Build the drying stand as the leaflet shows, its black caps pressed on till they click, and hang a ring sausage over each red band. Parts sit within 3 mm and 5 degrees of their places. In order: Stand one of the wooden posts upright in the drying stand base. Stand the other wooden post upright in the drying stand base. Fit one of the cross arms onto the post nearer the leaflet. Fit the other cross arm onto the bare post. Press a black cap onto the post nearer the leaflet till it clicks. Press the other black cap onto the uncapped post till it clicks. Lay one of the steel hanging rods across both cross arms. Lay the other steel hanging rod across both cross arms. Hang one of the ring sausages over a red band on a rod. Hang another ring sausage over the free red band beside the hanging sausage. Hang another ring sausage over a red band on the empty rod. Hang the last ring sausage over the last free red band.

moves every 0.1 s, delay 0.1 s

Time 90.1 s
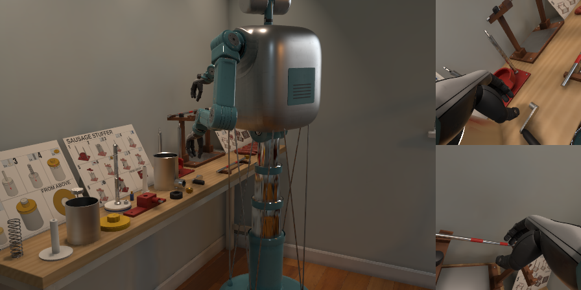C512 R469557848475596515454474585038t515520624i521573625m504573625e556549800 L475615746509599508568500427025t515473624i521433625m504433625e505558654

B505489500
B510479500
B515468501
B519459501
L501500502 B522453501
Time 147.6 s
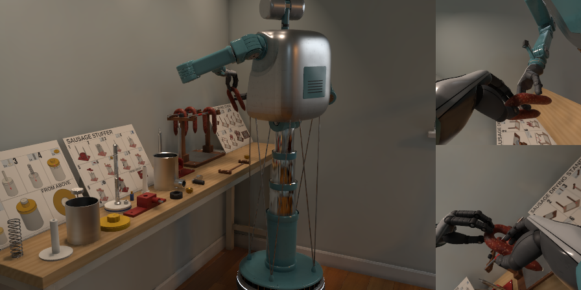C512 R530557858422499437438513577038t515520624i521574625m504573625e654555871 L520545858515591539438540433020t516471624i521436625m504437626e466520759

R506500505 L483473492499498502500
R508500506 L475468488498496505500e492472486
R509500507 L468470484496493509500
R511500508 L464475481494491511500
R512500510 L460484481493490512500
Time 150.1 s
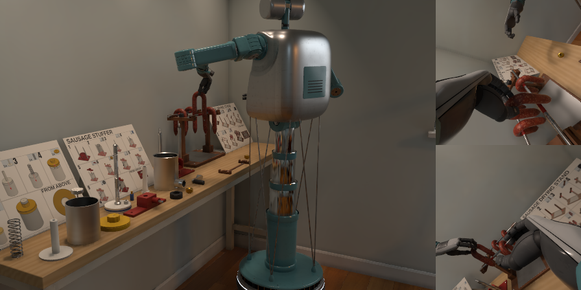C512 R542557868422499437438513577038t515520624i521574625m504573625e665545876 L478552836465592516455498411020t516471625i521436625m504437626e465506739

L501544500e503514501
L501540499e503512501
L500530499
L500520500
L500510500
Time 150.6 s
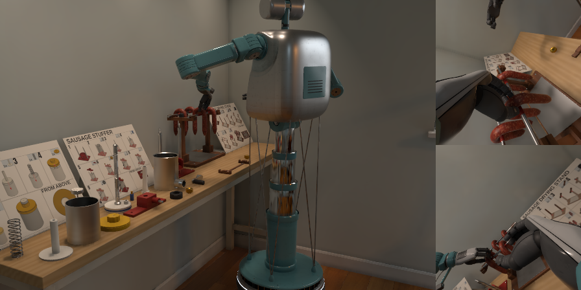C512 R542557868422499437438513577038t515520624i521574625m504573625e665545877 L478573836465592516454498411020t516471625i521436625m504437626e467514739

hold
hold
hold
Lt500491498i500505499m500505498
Lt500501500i500501500m500501500
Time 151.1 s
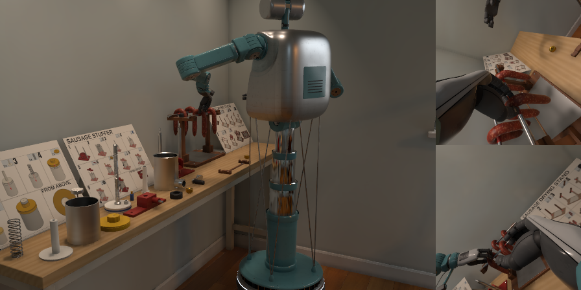C512 R542557868422499437438513577038t515520624i521574625m504573625e665545877 L478574836465592516454498411020t516471625i521436625m504437626e467515740

Li500499500m500499500
Lt500501500i500498500m500498500
Lt500501500i500497500m500497500
Lt500502500i500497500m500497500
Lt500508499i500492500m500491499
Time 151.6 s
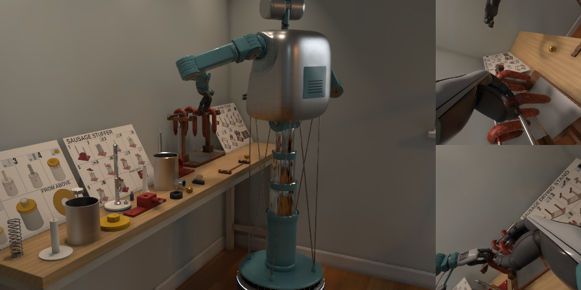C512 R542557868422499437438513577038t515520624i521574625m504573625e665546877 L478574836465592516454498411026t516474625i521434625m504434626e467515739

Li500492500m500491499
hold
hold
hold
hold
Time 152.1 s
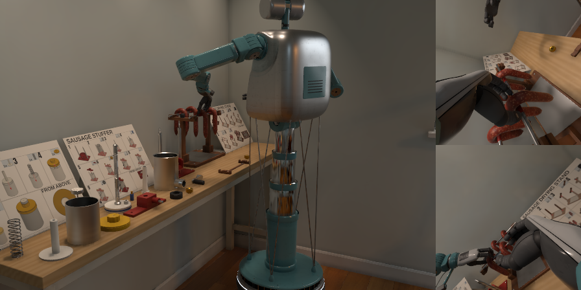C512 R542557868422499437438513577038t515520624i521574625m504573625e665546877 L478574836465592516454498411042t515482624i521425625m504425625e467515739

L502496499
L504489498
L507479497
L511469496
L506461499501500499500
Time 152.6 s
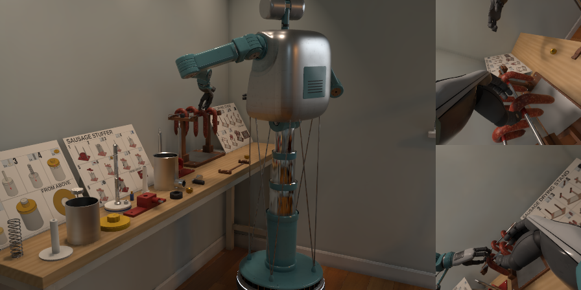C512 R542557868422499437438513577038t515520624i521574625m504573625e665546877 L481566835464592516454498411042t516482624i521425625m504424625e467512738

L496459505502499497500
L488460510504499495500
L485462511505499494500
L487468508505500494500
L491477505504500495500
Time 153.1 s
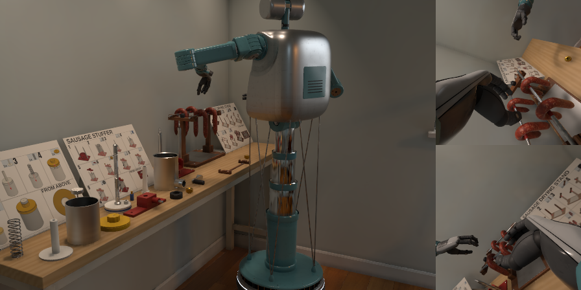C512 R542557868422499437438513577038t515520624i521574625m504573625e665546877 L477547839471593521456506411042t516482624i521425625m504424625e466506738

L495487502
L498494501501499499500
hold
hold
hold
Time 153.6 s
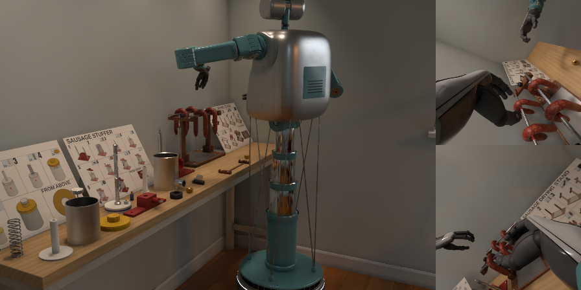C512 R542557868422499437438513577038t515520624i521574625m504573625e665546876 L475542840474594524457511411042t516482624i521425625m504424625e465504737

hold
hold
hold
L493504503499500501500
L484508507498500503500
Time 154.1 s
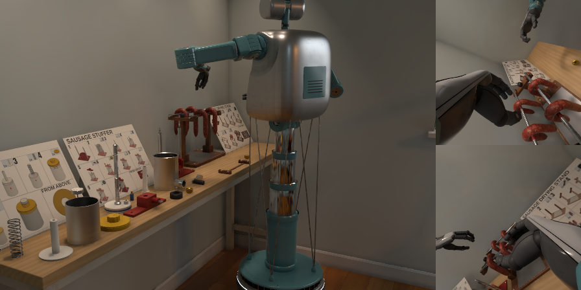C512 R542557868422499437438513577038t515520624i521574625m504573625e665546877 L475542840474594524457510411042t516482624i521425625m504424625e465504737

L474513512498499505500
L466516515497498506500
L461517517497499505500e496504520
L461517517498500504500
L471524513
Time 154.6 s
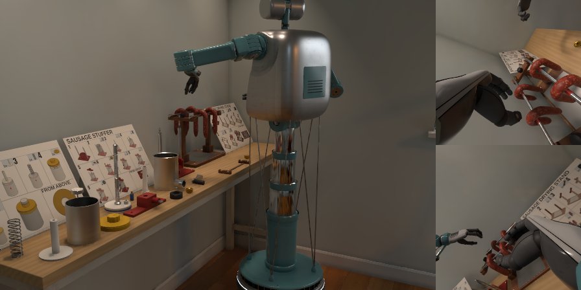C512 R542557868422499437438513577038t515520624i521574625m504573625e665545876 L459550847466592519457503410042t516482624i521425625m504424625e464506745

L484532507
L494529503500500501500
L498521500
L500511500
hold
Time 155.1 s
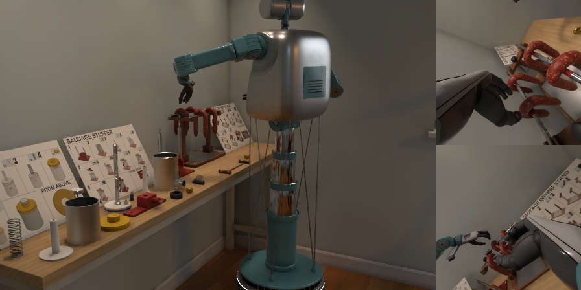C512 R542557868422499437438513577038t515520624i521574625m504573625e665545876 L452563850465592518457501410042t516482624i521425625m504424625e464511750

hold
hold
hold
hold
hold
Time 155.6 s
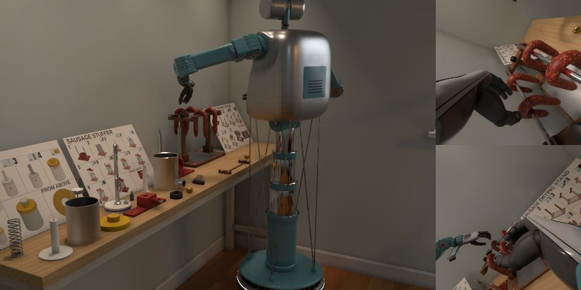C512 R542557868422499437438513577038t515520624i521574625m504573625e665545876 L452563850465592518457501410042t516482624i521425625m504424625e464512750

L500506500499501499500
L500514499498501498500
L500521499
L500524500
L500520500
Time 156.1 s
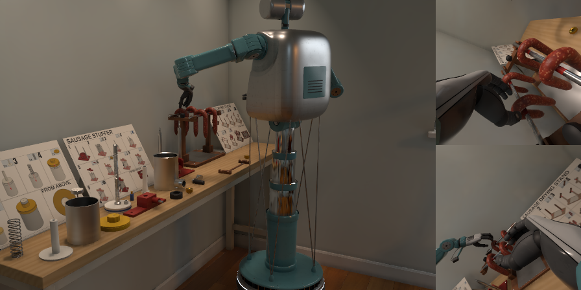C512 R542557868422499437438513577038t515520624i521574625m504573625e665545876 L452571849467593517456501410042t516482624i521425625m504424625e465515751

L500515500
L500508500
hold
hold
hold
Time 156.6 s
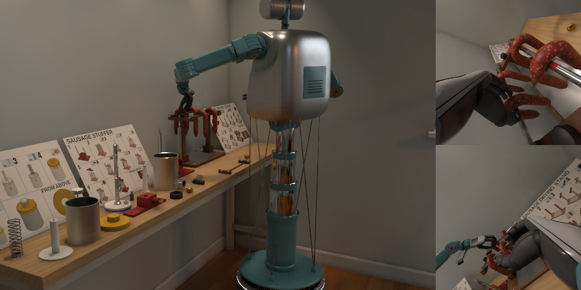C512 R542557868422499437438513577038t515520624i521574625m504573625e665545876 L452575850467593517456501410042t516482624i521425625m504424625e466516751

Lt500495500i500505500m501504500
hold
Lm500504500
Lt499497500i500505500m500504500
Lt499497500m500504500
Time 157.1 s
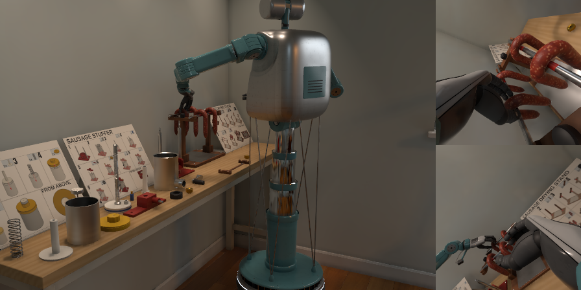C512 R542557868422499437438513577038t515520624i521574625m504573625e665545876 L452575849467593517456501410032t516477624i521431625m504429625e466516751

Li500504500m500504500
Lt500497500i500505500m500504500
Lt500497500m500504500
Lt500497500i500502500m500504500
Lt500501500i500499500m500504500
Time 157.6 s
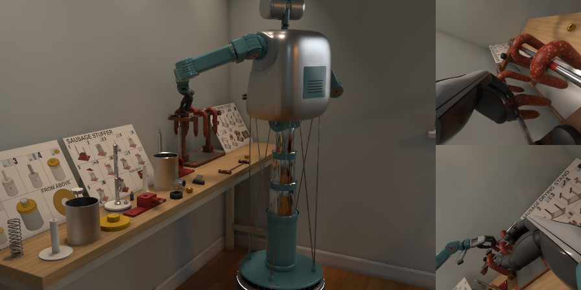C512 R542557868422499437438513577038t515520624i521574625m504573625e665545876 L452575850467593517456501410024t515474624i521436626m504435625e466516751

Lt500498500i500503499m500501500
Lt501491498i500508498m500502499
Lt502483496i499512497m500503498
Lt502481495i499511497m500505498
L500498500i499512496m500506498
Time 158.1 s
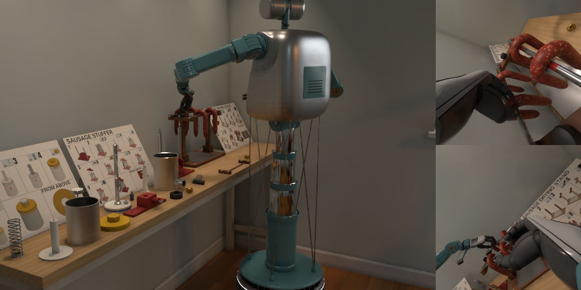C512 R542557868422499437438513577038t515520624i521574625m504573625e665545876 L452575849467593517456501410021t515472624i521437625m504436625e466516751

L500494500i500513496
L500491500
L500491500
L500493500
hold
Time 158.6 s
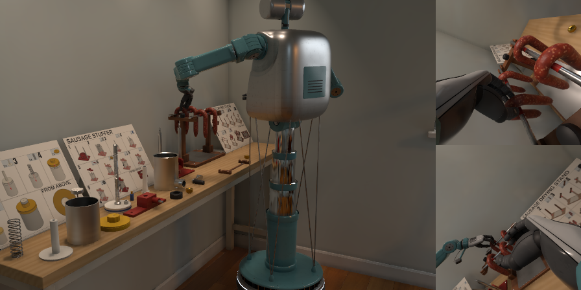C512 R542557868422499437438513577038t515520624i521574625m504573625e665545876 L452572849467593517456501410020t515472624i522438625m504437625e465515751

hold
hold
hold
hold
hold
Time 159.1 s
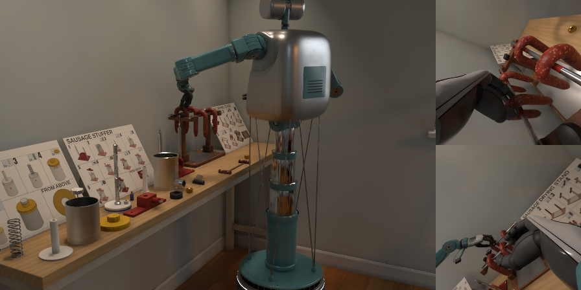C512 R542557868422499437438513577038t515520624i521574625m504573625e665545876 L452572849467593517456501410020t515472624i522438625m504437625e465515751

hold
L501502500500501501500
L501505500
L501507500500501501500
L501506500
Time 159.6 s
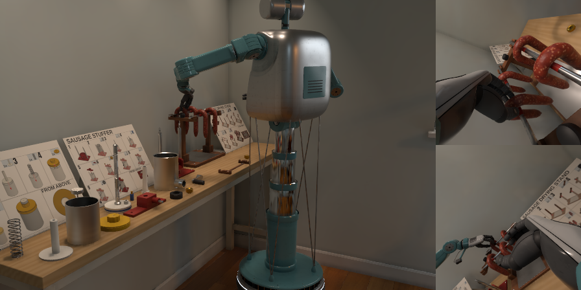C512 R542557868422499437438513577038t515520624i521574625m504573625e665545876 L452573850466592517455500411020t515472624i522438625m504437625e465515751

L501504499
hold
hold
hold
Lt501491498i499506498m500503499
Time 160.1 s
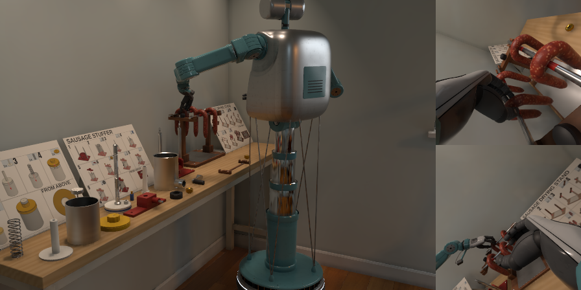C512 R542557868422499437438513577038t515520624i521574625m504573625e665545876 L453575849466592517455500411020t515472624i522438625m504437625e466516751

Lt499500500i500501500m500501500
Lt500501500i500499500m500499500
Lt500501500i500498500m500498500
L500500500t500501500i500498500m500497500
Lt500502500i500497500m500497500
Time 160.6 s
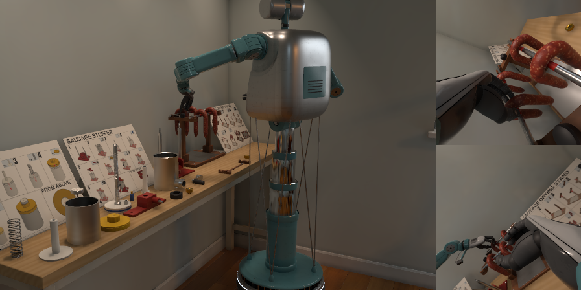C512 R542557868422499437438513577038t515520624i521574625m504573625e665545876 L453574849466592517455500411025t515475625i522435626m504435625e466516751

Lt500508500i500490500m500492500
Li500490500m500491500
Lt500505500
hold
hold
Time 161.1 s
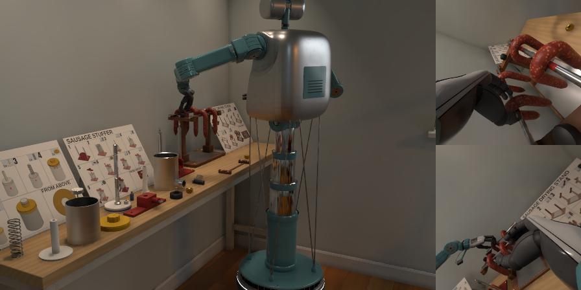C512 R542557868422499437438513577038t515520624i521574625m504573625e665545876 L453574849466592517455500411042t515482625i522425626m504425625e466516751

hold
L502495499
L505485497
L510472495501500500500
L515461493
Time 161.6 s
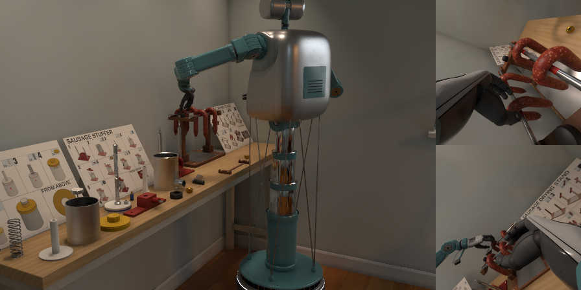C512 R542557868422499437438513577038t515520624i521574625m504573625e665545876 L455568848466592518455501411043t515482625i522425626m504425625e465514749

L518454494503499498500e497480486
L519453495505499495500
L516459497506499494500
L512470499505500495500
L507482500503500497500
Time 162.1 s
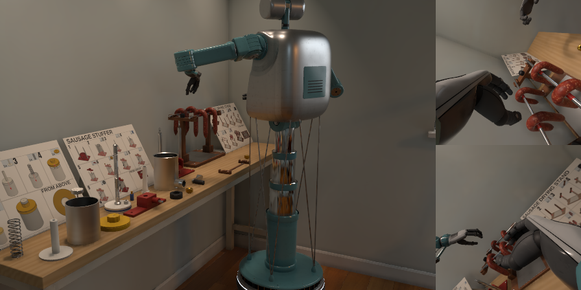C512 R542557868422499437438513577038t515520624i521574625m504573625e665545877 L463548846471592524457510410043t515482625i522425626m504425625e464507743

hold
L500499500
hold
hold
hold
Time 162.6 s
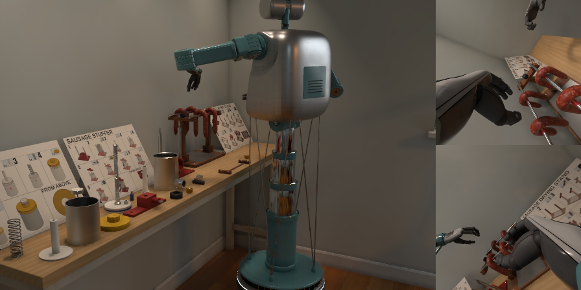C512 R542557868422499437438513577038t515520624i521574625m504573625e665545876 L464545846472593526457512411043t515482625i522425626m504425625e464505742

hold
hold
L494505502499500502500
L487511504497501504500
L480519506494501505500
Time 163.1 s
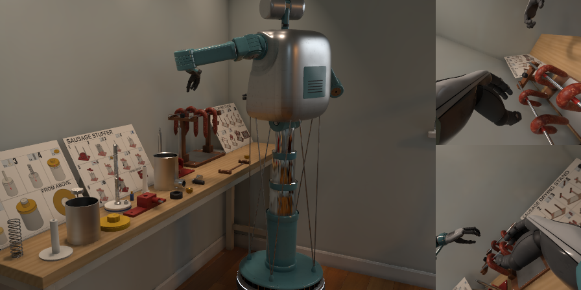C512 R542557868422499437438513577038t515520624i521574625m504573625e665545876 L462546847471592525456510411043t515482625i522425626m504425625e464506743

L475523507493501505500
L478528506495501504500
L484530504497501502500
L492526501
L497517500500500501500
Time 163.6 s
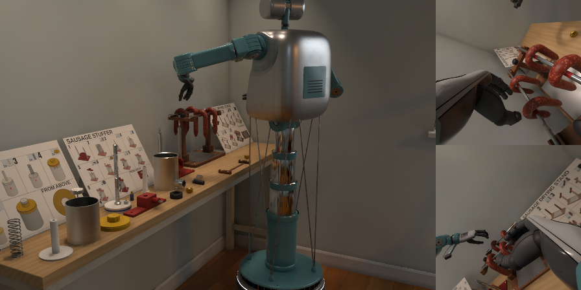C512 R542557868422499437438513577038t515520624i521574625m504573625e665545876 L452561849466592517454500411043t515482625i522425626m504425625e464511750

L500509500
hold
hold
hold
L500500500
